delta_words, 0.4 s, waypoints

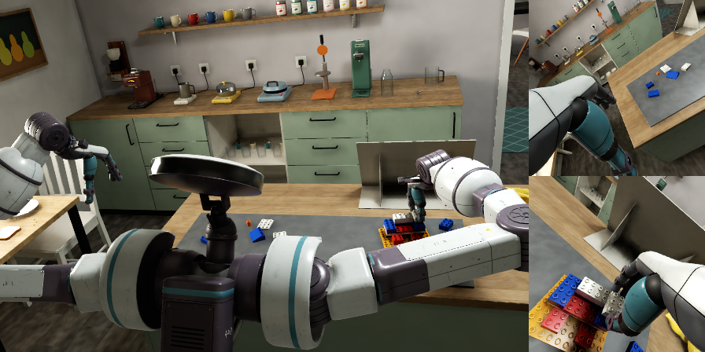R 417 865 1426, 2 100 0, 5 0 100, 43, tips 21 27 153, 33 90 155, 9 90 154. L -558 567 1275, 0 100 0, -29 0 -96, 119, tips 21 14 152, 30 -130 154, 6 -130 154. Base. Camera 962, -5 42 90, 99 13 0

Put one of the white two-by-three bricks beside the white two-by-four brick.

R left 1 down 9 away 1 ccw 1 tipleft 1 close 14t502514497i499493499m500495499 L right 0 tipaway 0i500500500m500500500 B500500500
